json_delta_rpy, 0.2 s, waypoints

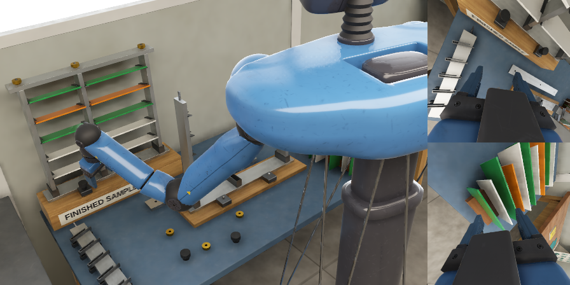R 414 -385 147, 59 -4 -81, 81 -4 59, 73. L 504 601 249, 41 -4 -91, 53 -81 27, 69. Base. Camera -755 605 1074, 81 -26 -52, -35 -93 -7

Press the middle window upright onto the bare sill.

{"left": {"position": {"x": -36.6, "y": 27.5, "z": -41.3}, "rotation": {"roll": 2.9, "pitch": 7.7, "yaw": -5.1}}, "base": {"forward": 0.0, "left": 0.1, "turn_left": 0.0}}
